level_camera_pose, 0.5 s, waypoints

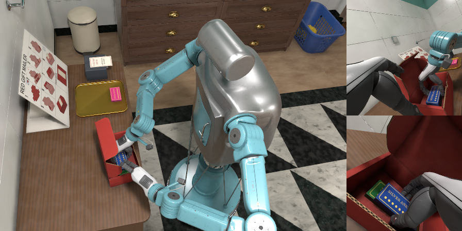R -130 1202 695, -2 100 -1, -94 -2 -34, 46, tips 15 13 125, 21 74 125, 4 75 125. L -50 1064 556, -29 78 55, 75 54 -37, 96, tips 15 12 123, 22 -106 124, 4 -106 125. Base. Camera 1234, 7 78 62, 100 -8 0
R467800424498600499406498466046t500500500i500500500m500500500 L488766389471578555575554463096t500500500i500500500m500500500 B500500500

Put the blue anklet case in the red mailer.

R467801424498600499406498466061t500492500i500511500m500510500 Lt500499500
